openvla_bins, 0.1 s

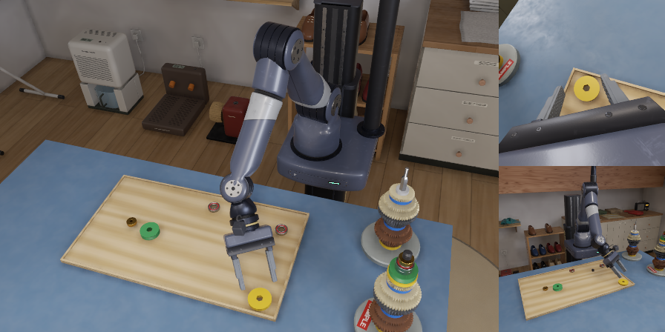R 20 269 1101, 22 98 -3, -97 21 -15, 66. Base. Camera 1017, -6 -73 -68

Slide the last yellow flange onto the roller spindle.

129 137 131 128 128 128 153 128 128 128
